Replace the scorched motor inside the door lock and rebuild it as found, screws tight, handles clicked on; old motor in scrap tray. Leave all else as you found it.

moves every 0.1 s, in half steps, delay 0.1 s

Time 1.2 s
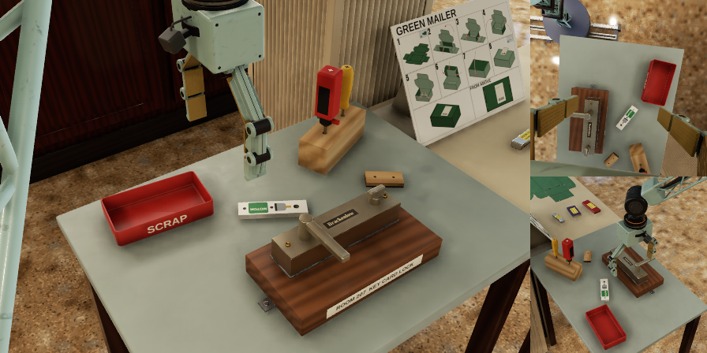C539 R484631432500600500447500585176e470483333

hold
B500504500
B500515500
B499530500
B498544500
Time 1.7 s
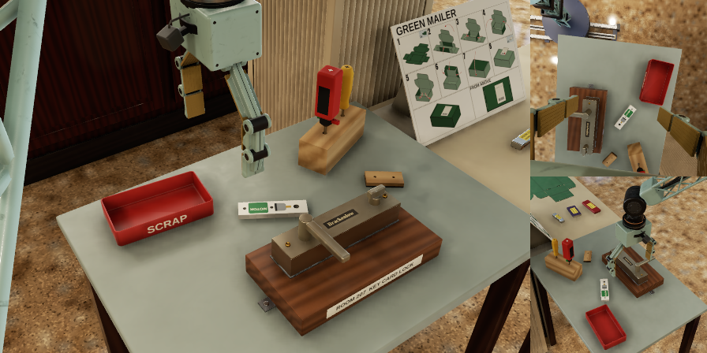C539 R482631435500600501447499585176e469483335

B499552501
B499555501
B498553500
B498546500
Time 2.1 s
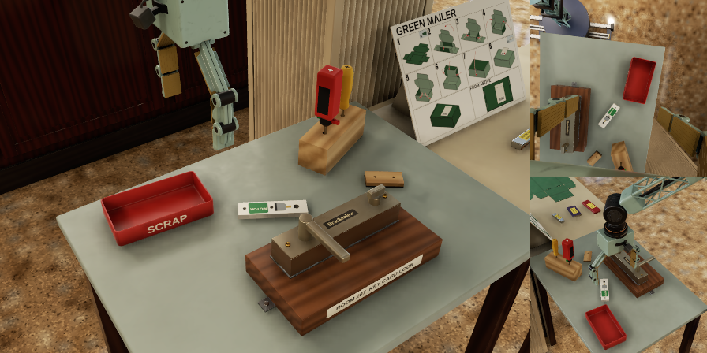C539 R469631454500600500447500584176e457483352

B499534500
B500519500
hold
hold
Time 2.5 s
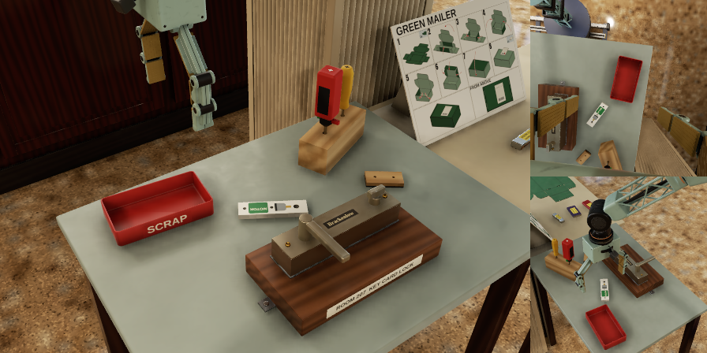C539 R462631465500600499447501585176e448484365

hold
hold
hold
hold
R520490484500518500460
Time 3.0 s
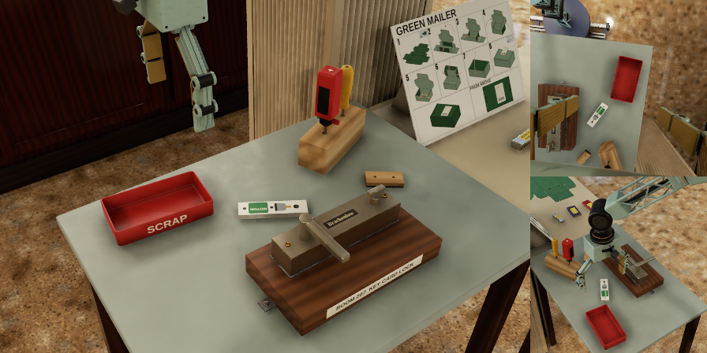C539 R462631464500600500447500585176e449483365

R543480464500536500460
R566480444500550500460
R579492432500560500460
R586500427498564501460
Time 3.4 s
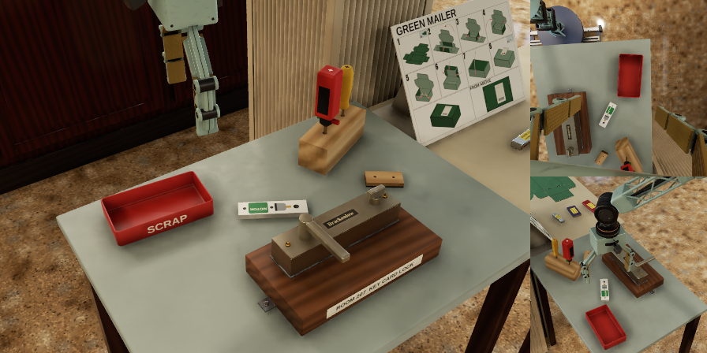C539 R470628457500600500467500594161e452479359

R587500425498564501460
R586500427497566499460
R587500425496564498460
R586500427496564498460
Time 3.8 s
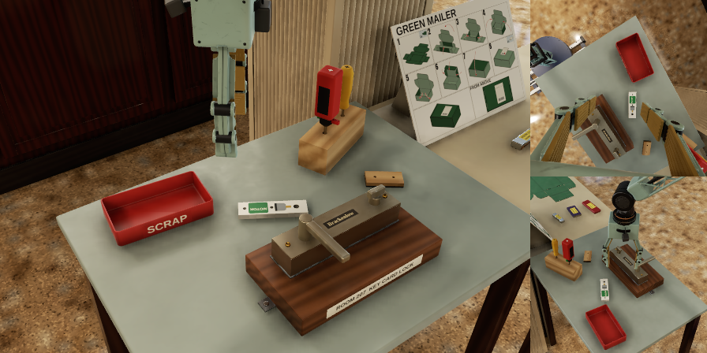C539 R489628442499600501516499599103e462474350

R584504428498564497472
R578526433496564498500
R567550442496562498500
R544570465496556498500
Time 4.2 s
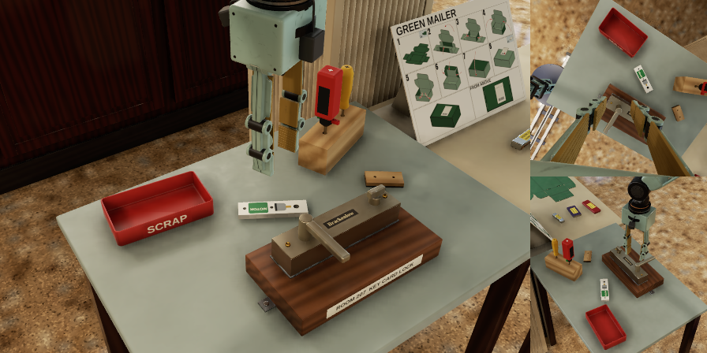C539 R506630426499600501560500580061e471471342

R519572485498546497500
R502548499498528497500
R498520501
hold
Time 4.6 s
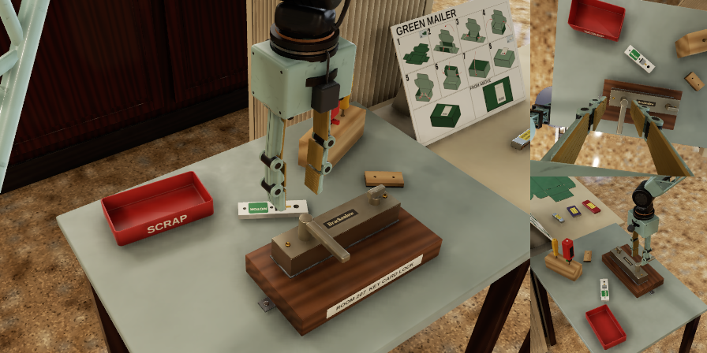C539 R512643422499600500583501556060e476475346

R500500500
hold
hold
hold
R515500504500500500484
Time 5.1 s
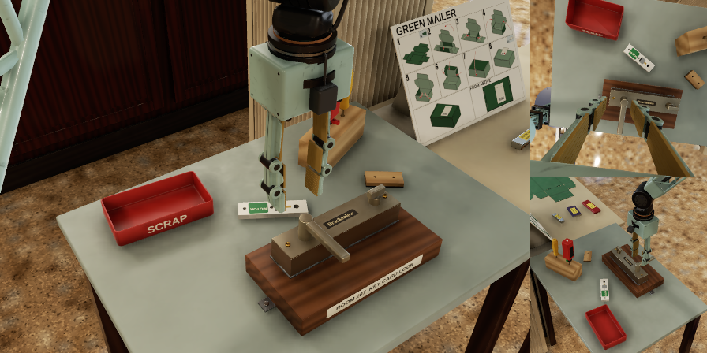C539 R512643422500600500583500556060e476475346

R531506506
R528540505
R514574503
R505580504
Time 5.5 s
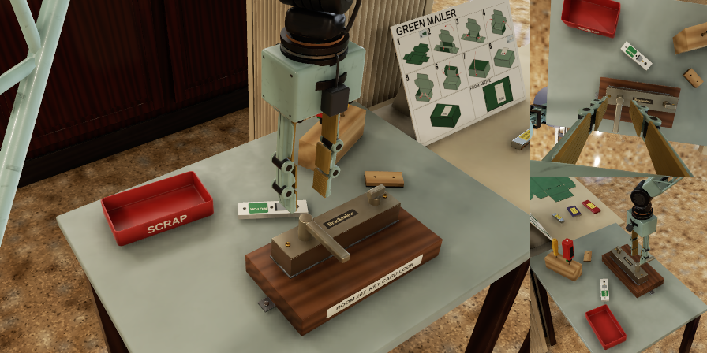C539 R516646422499600499583501556049e480478349

R501562502
R499544498
R500536500
R499520498
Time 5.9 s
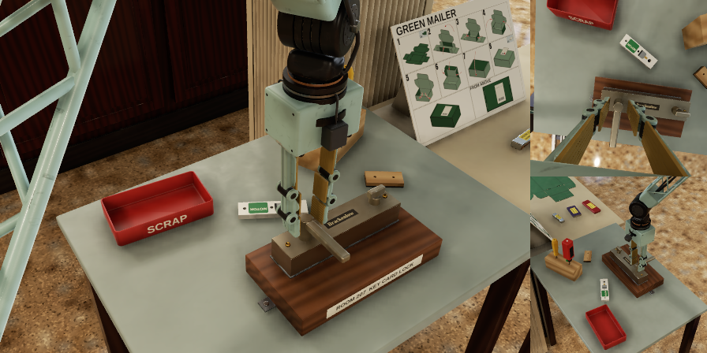C539 R517660423500600499583501556044e483485356

R500506500
hold
hold
R500500500502500499460
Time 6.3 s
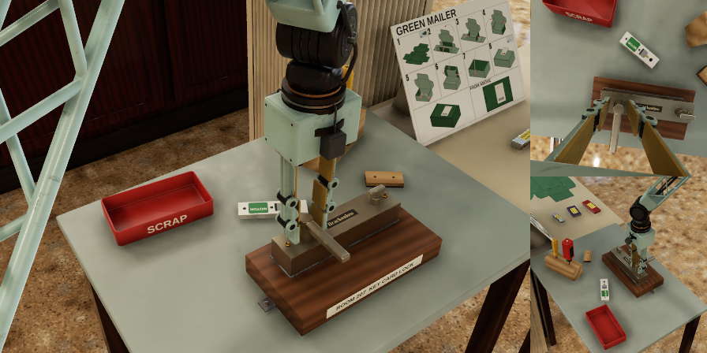C539 R517663423500600500583500556044e484486357

R500500500502500499460
R500500500500500500460
R500500500500500500461
hold
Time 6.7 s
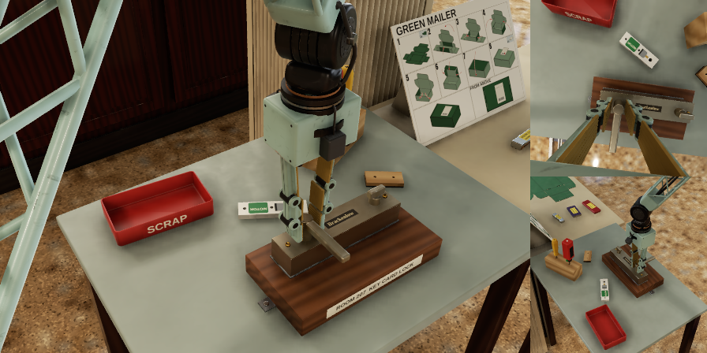C539 R517663423500600500583500556026e484486357

hold
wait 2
R500494500
R500488500
R500482500
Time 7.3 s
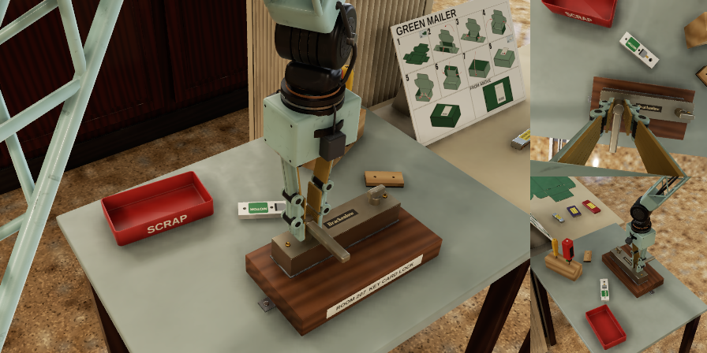C539 R517663423500600500583500556022e484486357

R500478500
R500484500
R500488500498500501500
R500482500
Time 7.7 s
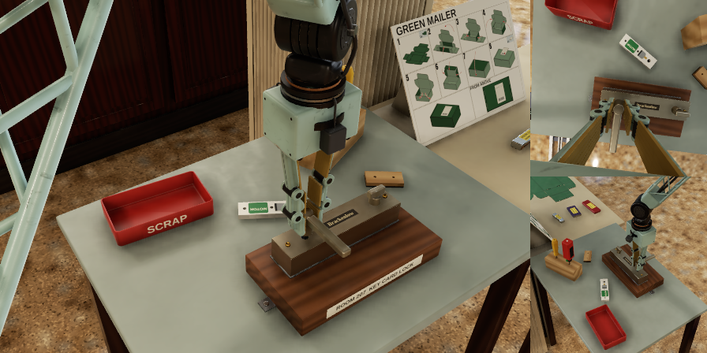C539 R517660423500600500583499556022e483484355

R505476504500496500500
R525468519501482504500
R546460536501466509500
R567472553501456512500
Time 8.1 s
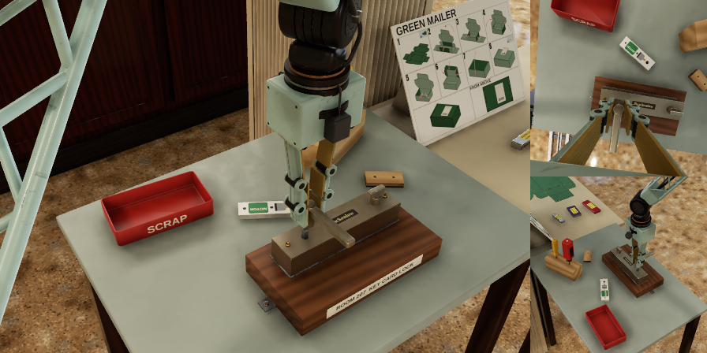C539 R519655424500600500580500560022e483483353

R579488563502452511500
R585502565504452509500
R585502565506452508500
R584502567506454508500
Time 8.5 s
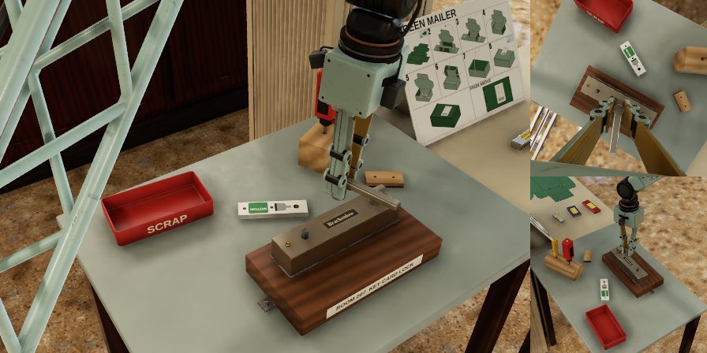C539 R534651436490600498555507584022e495493359

R585504565506454508500
R585504565506452508500
R584504567506452508500
R579508563506456508500
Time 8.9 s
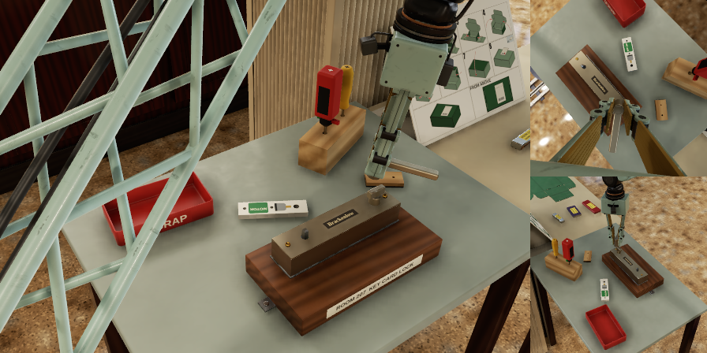C539 R552650450483598496522508597022e508511368

R571516558506460508500
R559534547504460507500
R546562536504458507500
R530588523506456508500
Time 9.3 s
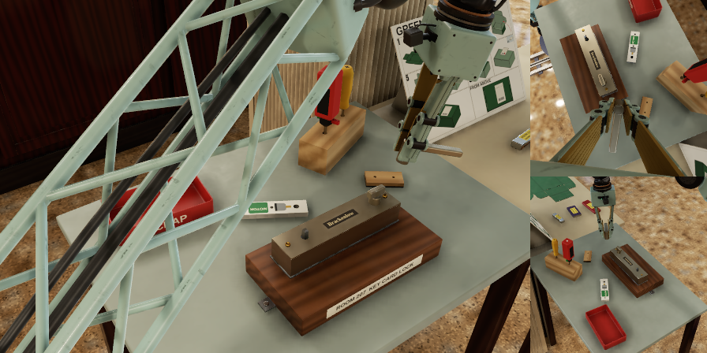C539 R567653462478597492489506599022e520537377

R515602512504454509500
R503606505504456509500
R498600501503458508500
R500580500503468505500
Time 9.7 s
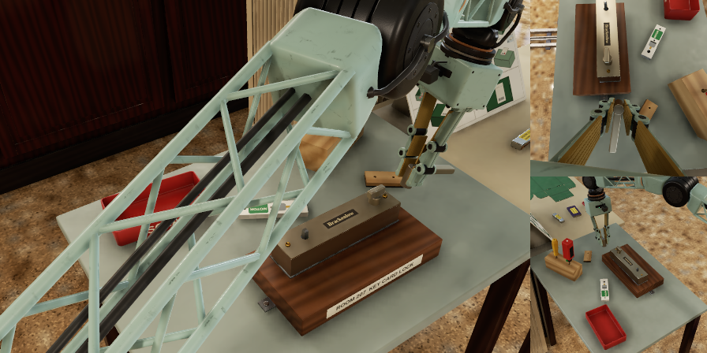C539 R571673465474596486457502590022e526562385

R500554500501484502500
R500528500
hold
R500500500
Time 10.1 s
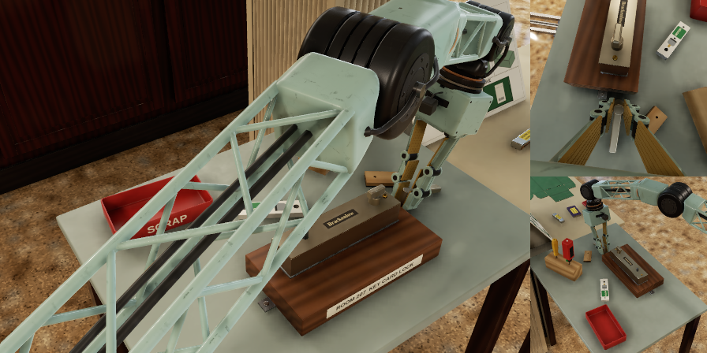C539 R571685465474595482444500583022e527574387

hold
hold
hold
hold
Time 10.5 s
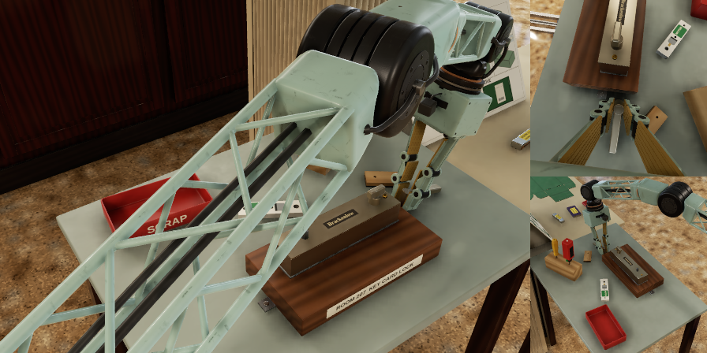C539 R571686465474595483444500583022e527573387

R502500499
hold
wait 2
R500500500502500499521
hold
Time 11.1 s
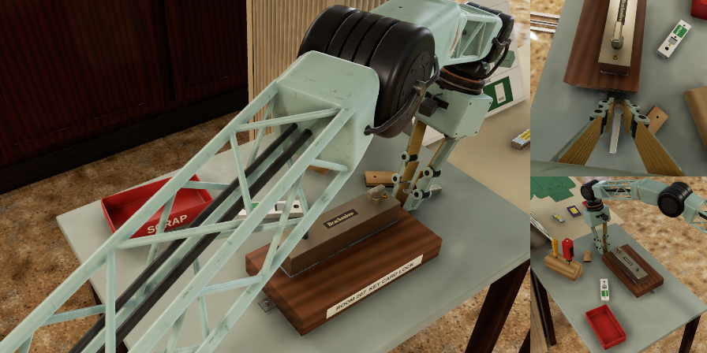C539 R571686465474595483444500583022e527574387

R500500500500500500500
hold
hold
hold
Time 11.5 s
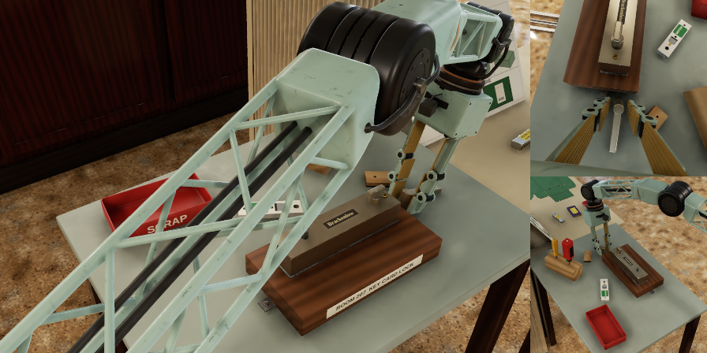C539 R571685465474595483444500583043e527573387

R500490500502500499500
R500466500502500496500
R500436500504500492500
R500414500507500488500
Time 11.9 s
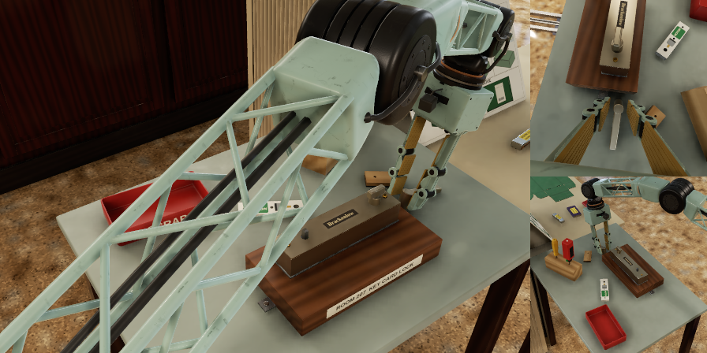C539 R571681465476596484444500583043e526569386

R498402497508500487500
R493400493510500486500
R482414483508500487500
R465436466507500488500
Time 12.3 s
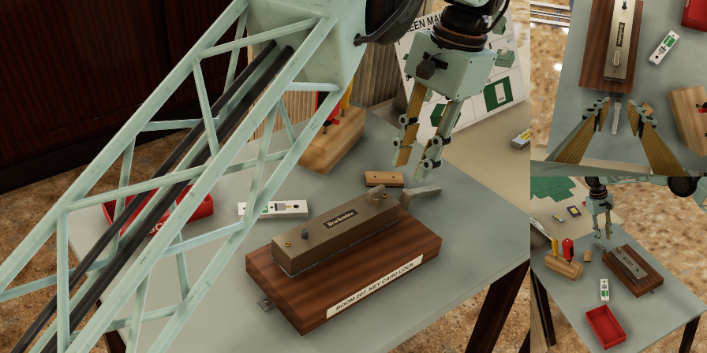C539 R570662464485598491445499583043e520544381

R453460455507500488500
R441478445507500488500
R435490440507500488500
R438508440505500489500
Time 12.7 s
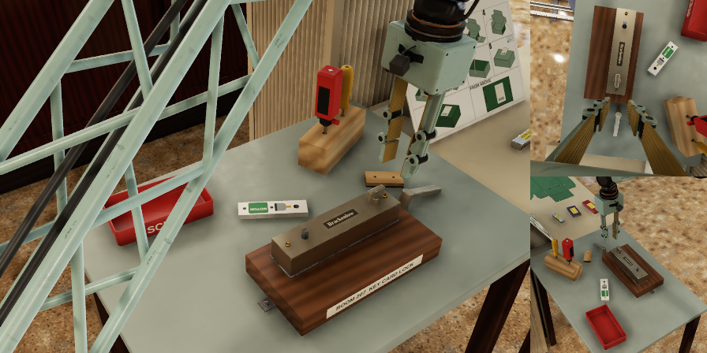C539 R560654454494600497445499583043e509516371

R445518448503498491500
R466534467501500494500
R487542487
R502532499497500502500
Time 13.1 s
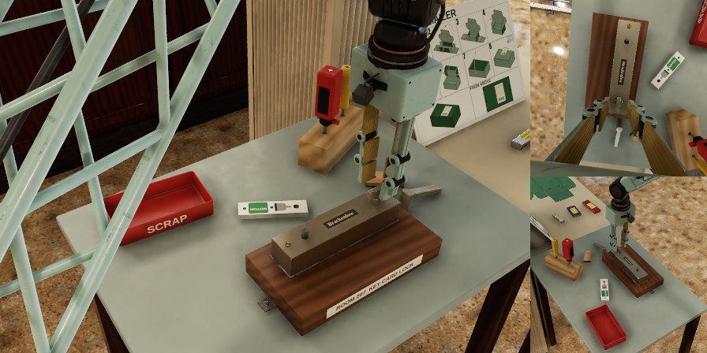C539 R550659445501600501444499583043e500502364

hold
R500500500
hold
hold
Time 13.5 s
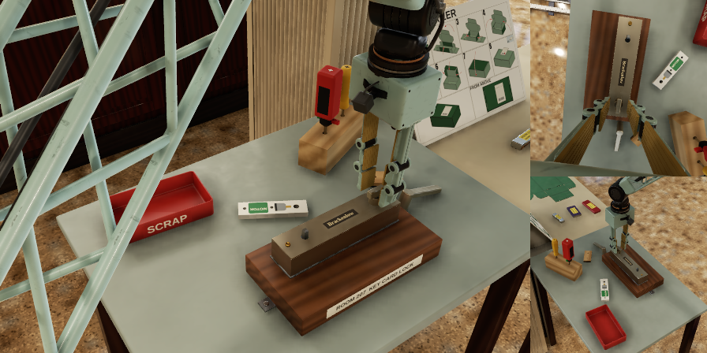C539 R550662445500600500444500583043e501504366

hold
R500500500500500500460
R500500500500500500460
R499500498500500500460
R500500500500500500462
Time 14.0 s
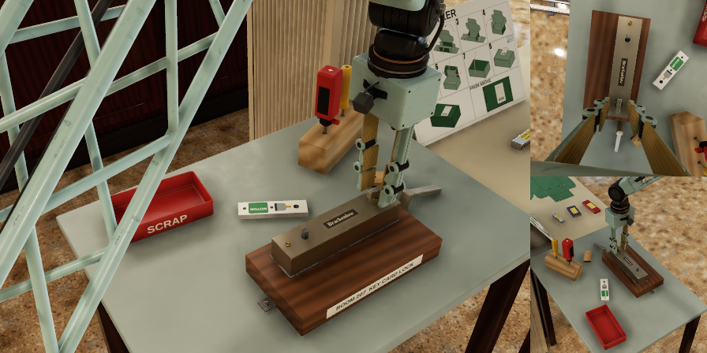C539 R550662445500600500444500583038e501504366

R500500500
hold
hold
hold
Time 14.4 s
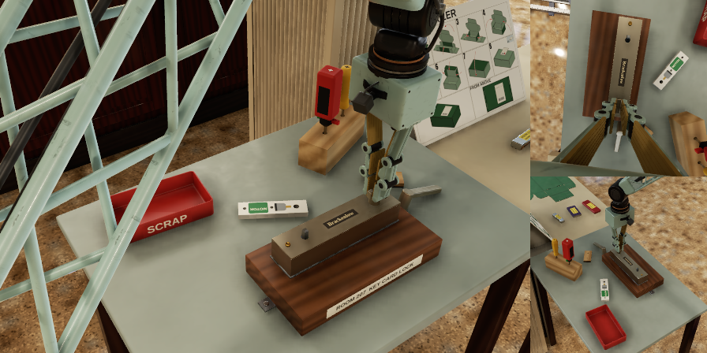C539 R550662445500600500444500583010e501504366

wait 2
R500494500
R500488500
R500482500
R500478500
R500472500
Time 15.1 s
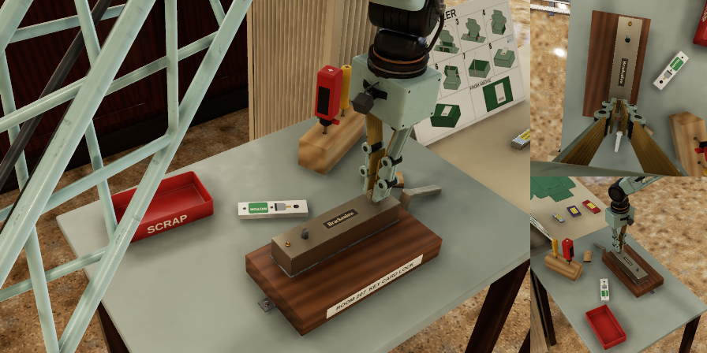C539 R550662445500600500444500583010e501504366

R500466500
R500482500
R496484505
R484474530
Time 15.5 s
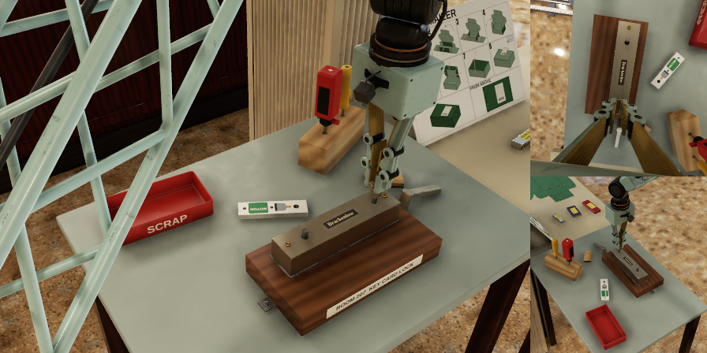C539 R550657445500600500444500583010e500502364

R469476562
R459490583
R456510588
R462542576
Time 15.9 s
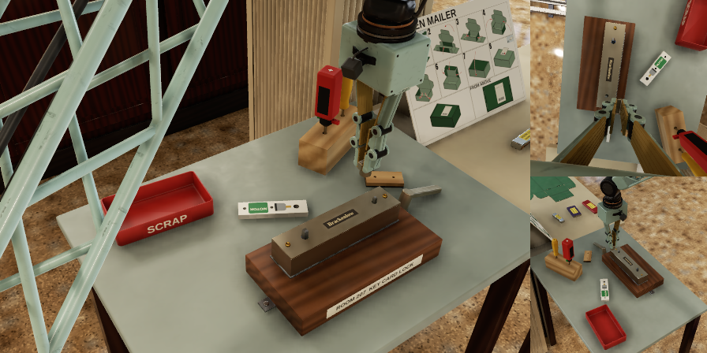C539 R545652456500600499444501583010e496505369

R470570559
R485594534
R495602513
R500600500
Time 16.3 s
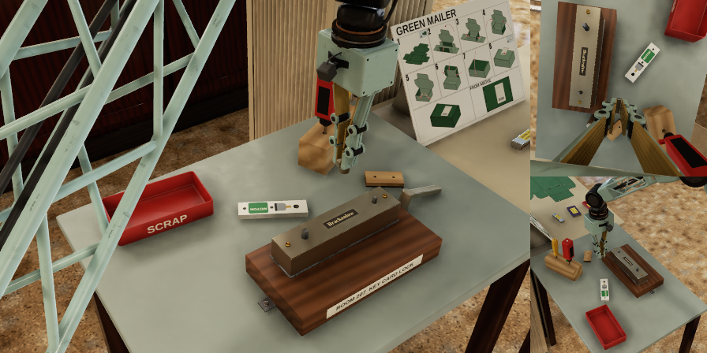C539 R539665469500600498444502583010e494517381

R501586497
R501562497
R501538497
R501516497
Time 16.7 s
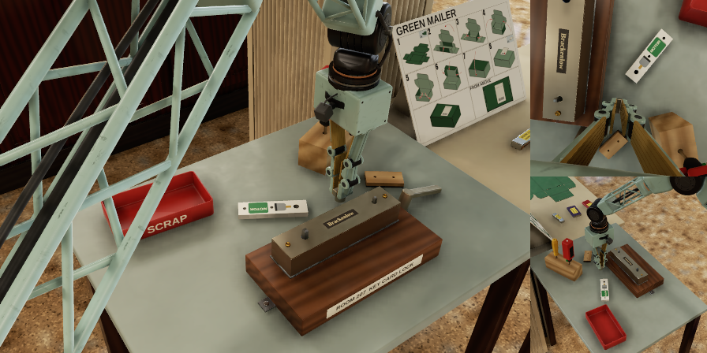C539 R539683469500600499444500583010e497527385

R500506500
hold
hold
R500502500500500500521
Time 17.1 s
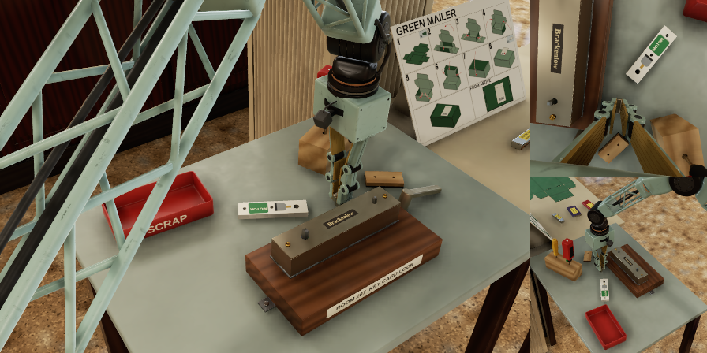C539 R539685469500600500444500583010e497527386

hold
hold
hold
hold
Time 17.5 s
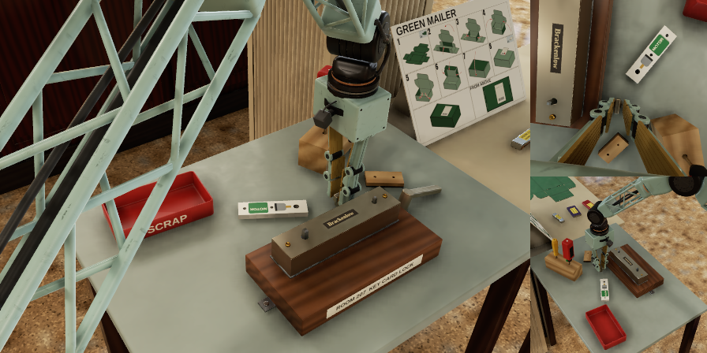C539 R539685469500600500444500583030e497528386

hold
hold
hold
R500486500500500500540
R500472500500500500540
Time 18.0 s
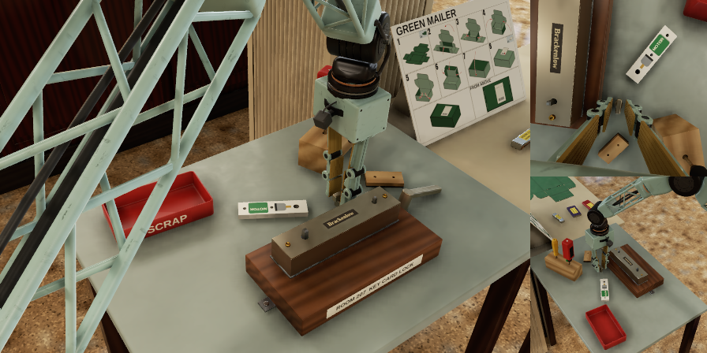C539 R539685469500600500444500583032e497528386

R500456500500500500540
R500450500500498500530
R500446500505488497500
R500440500508476494500
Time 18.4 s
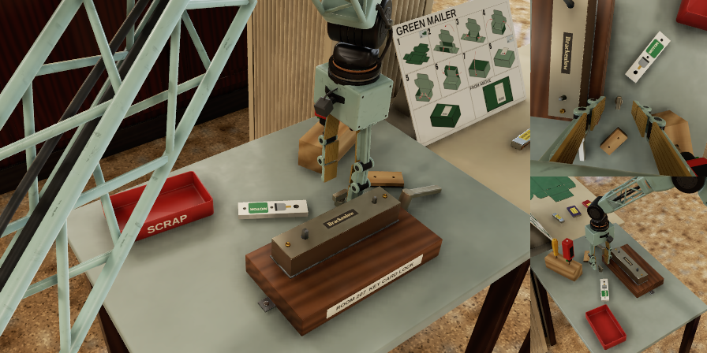C539 R539677469500600500444500583074e496523383

R499438506512468492500
R495440513510468491500
R488448525509468492500
R482458538510468493500
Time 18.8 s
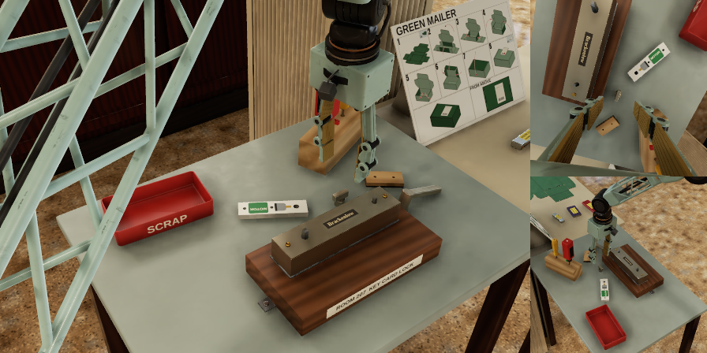C539 R538665470505600508428498569076e492511377

R479474548512468492500
R475486553512468492500
R475496556512470492500
R478506556512470492500
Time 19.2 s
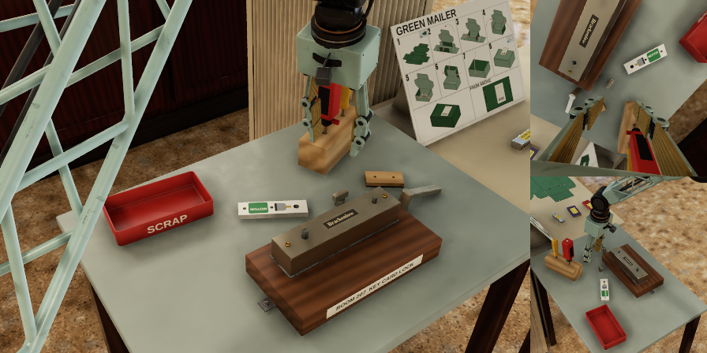C539 R534658479507598517413498550076e488508376

R478512549513470491500
R480516542513474494500
R488512525509484496500
R497506509
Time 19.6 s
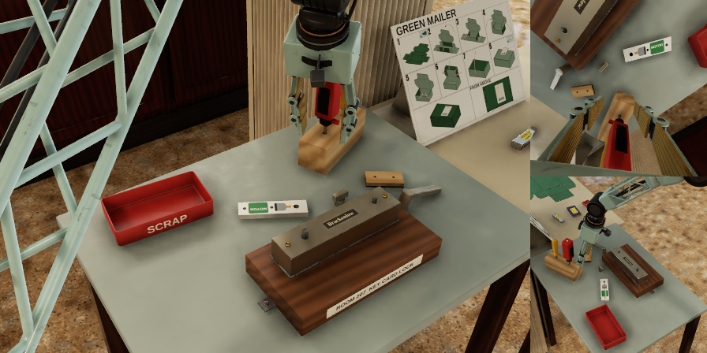C539 R529660490508596526405500530076e485510379

hold
hold
R500500500
hold
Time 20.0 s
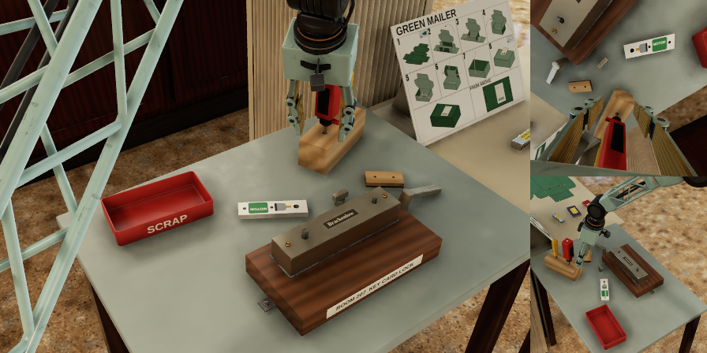C539 R529661491508596528404500528076e485510379

R501500504
R505506518
R511514534
R513520544
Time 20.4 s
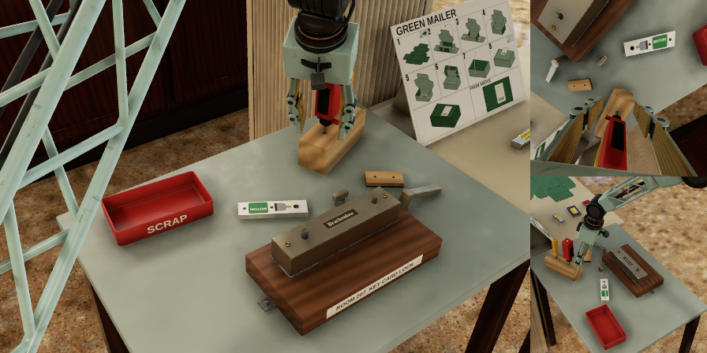C539 R529661494508596528404500528076e485511380

R512520543
R510512532
R507510522
R502504511
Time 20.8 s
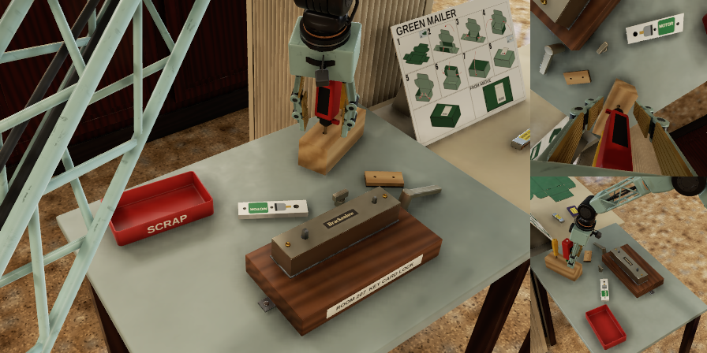C539 R532665501508596527404500528076e487520386

hold
hold
hold
R500500500500500500469
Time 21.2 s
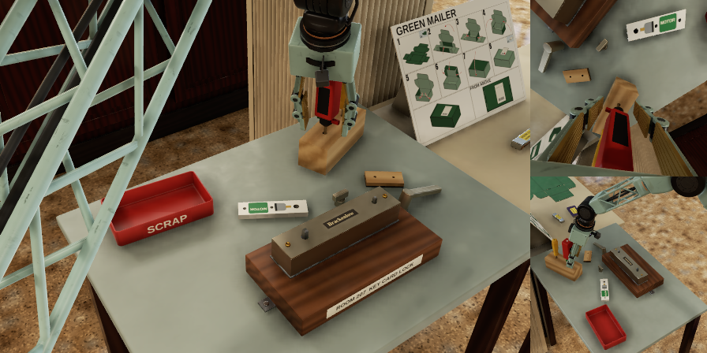C539 R532665502508596528404500528076e487521386

hold
hold
hold
hold
hold
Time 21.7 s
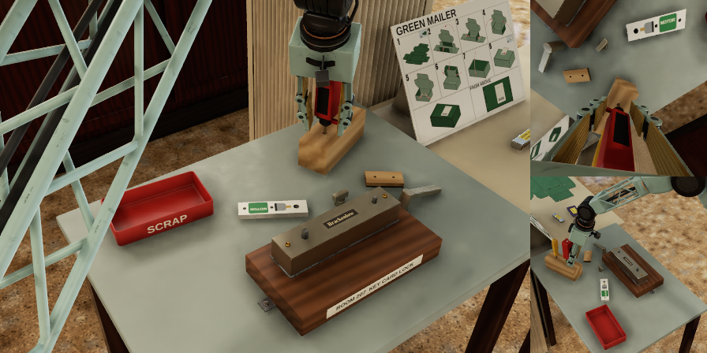C539 R532665502508596528404500528052e487521386

hold
hold
R500500500500500500531
hold
hold
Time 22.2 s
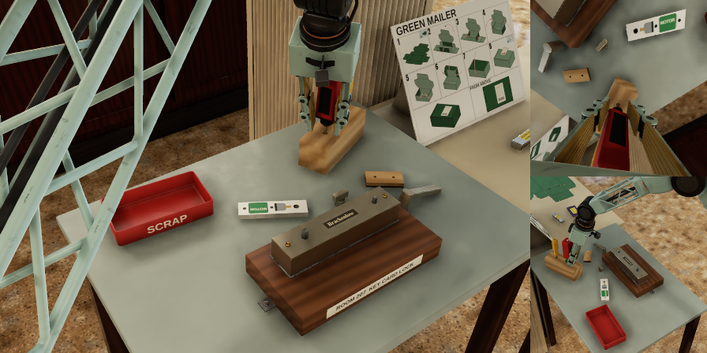C539 R532665502508596528404500528045e487521386

hold
hold
hold
R502492503500506500500
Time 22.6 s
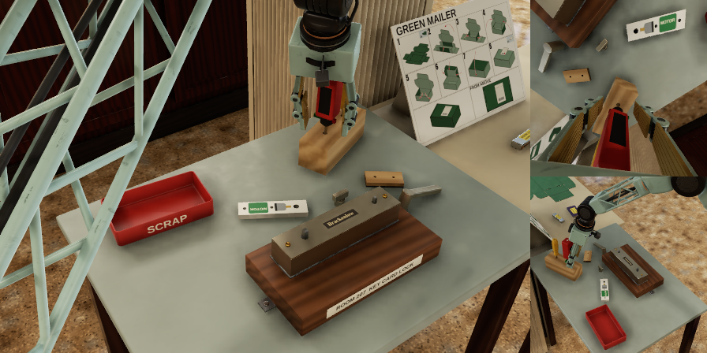C539 R532665502508596528404500528076e487521386

R502476511500518500500
R502464518500526500500
R503462522500530500500
R506468523500530500500
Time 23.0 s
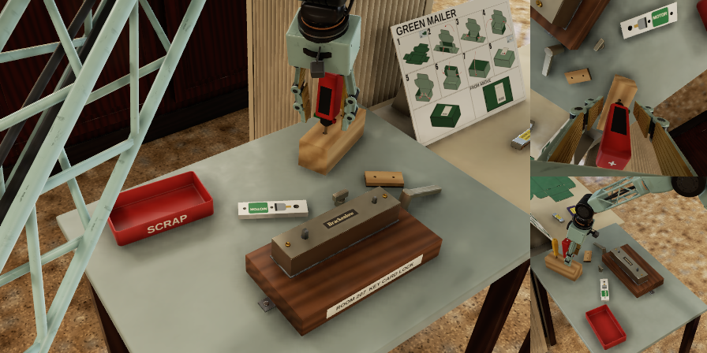C539 R532661504511596527408500538076e485520387

R505476518499524498500
R502486511501516497500
hold
hold
